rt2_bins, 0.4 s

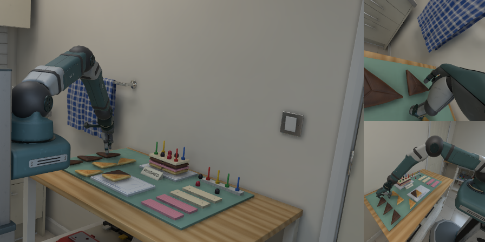R 662 382 60, 11 -9 -99, 74 67 2, 45, tips 15 6 124, 15 87 125, 6 44 74. Base. Camera -469 -996 572, 76 63 -19, 65 -75 10

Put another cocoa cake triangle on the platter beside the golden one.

0 136 141 123 128 132 128 136 128 128 128 128 128 128 128 128 128 128 128 128
